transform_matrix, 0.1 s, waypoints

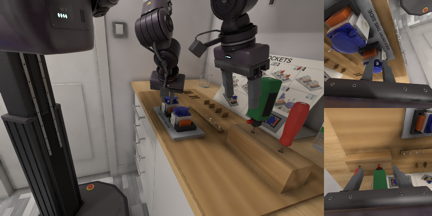R 628 -79 193, 30 17 -94, -49 87 0, 70. L 424 92 97, -4 53 -85, -100 -2 3, 19. Base. Camera 512 -476 317, -17 90 -41, 98 21 5
right matrix: -0.818 -0.492 0.299 0.628 -0.463 0.871 0.166 -0.079 -0.342 -0.003 -0.940 0.193; gripper: 0.070
left matrix: -0.001 -0.999 -0.039 0.424 -0.850 -0.019 0.527 0.092 -0.527 0.034 -0.849 0.097; gripper: 0.019
base: 0.000 0.000 0.000

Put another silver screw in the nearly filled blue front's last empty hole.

right matrix: -0.818 -0.492 0.298 0.628 -0.464 0.871 0.163 -0.079 -0.340 -0.005 -0.940 0.192
left matrix: -0.002 -0.999 -0.038 0.425 -0.852 -0.018 0.523 0.098 -0.523 0.033 -0.851 0.089
